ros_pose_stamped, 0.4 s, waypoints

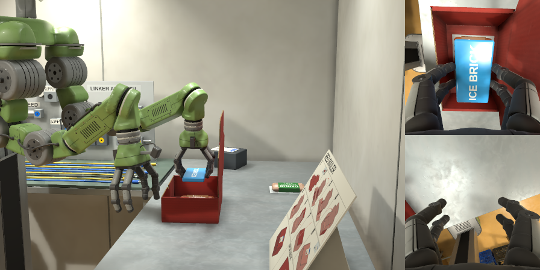R 449 -368 150, 12 -6 -99, -42 -91 0, 96, tips 18 -56 146, 18 56 147, -18 56 147, -18 -56 147. L 559 18 129, 0 15 -99, 100 -1 0, 65, tips 18 42 147, 18 -39 147, -18 -39 147, -18 42 147. Base. Camera 701 -1569 531, -7 98 -17, 100 7 -1
right_pose: {position: {x: 0.4486, y: -0.3682, z: 0.1497}, orientation: {x: 0.974, y: -0.214, z: 0.067, w: 0.015}}
right_gripper: {position: 0.0957}
right_thumb: {thumb_x: 0.0184, thumb_y: -0.0561, thumb_z: 0.1464}
right_index: {index_x: 0.0184, index_y: 0.0556, index_z: 0.1467}
right_middle: {middle_x: -0.0184, middle_y: 0.0560, middle_z: 0.1467}
right_ring: {ring_x: -0.0184, ring_y: -0.0561, ring_z: 0.1470}
left_pose: {position: {x: 0.5589, y: 0.0183, z: 0.1285}, orientation: {x: -0.709, y: -0.701, z: -0.055, w: 0.054}}
left_gripper: {position: 0.0652}
left_thumb: {thumb_x: 0.0179, thumb_y: 0.0424, thumb_z: 0.1465}
left_index: {index_x: 0.0184, index_y: -0.0388, index_z: 0.1466}
left_middle: {middle_x: -0.0184, middle_y: -0.0389, middle_z: 0.1465}
left_ring: {ring_x: -0.0184, ring_y: 0.0421, ring_z: 0.1465}
base: {forward: 0.0000, left: 0.0000, turn_left: 0.000}

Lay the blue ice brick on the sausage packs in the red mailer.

right_pose: {position: {x: 0.4486, y: -0.3683, z: 0.1497}, orientation: {x: 0.974, y: -0.214, z: 0.067, w: 0.015}}
right_gripper: {position: 0.0961}
right_thumb: {thumb_x: 0.0184, thumb_y: -0.0562, thumb_z: 0.1464}
right_index: {index_x: 0.0184, index_y: 0.0559, index_z: 0.1466}
right_middle: {middle_x: -0.0184, middle_y: 0.0563, middle_z: 0.1467}
right_ring: {ring_x: -0.0184, ring_y: -0.0566, ring_z: 0.1469}
left_pose: {position: {x: 0.5595, y: 0.0184, z: 0.0625}, orientation: {x: -0.709, y: -0.701, z: -0.055, w: 0.055}}
left_gripper: {position: 0.0502}
left_thumb: {thumb_x: 0.0177, thumb_y: 0.0334, thumb_z: 0.1455}
left_index: {index_x: 0.0194, index_y: -0.0248, index_z: 0.1446}
left_middle: {middle_x: -0.0174, middle_y: -0.0249, middle_z: 0.1445}
left_ring: {ring_x: -0.0174, ring_y: 0.0263, ring_z: 0.1446}
base: {forward: -0.0001, left: 0.0000, turn_left: 0.000}
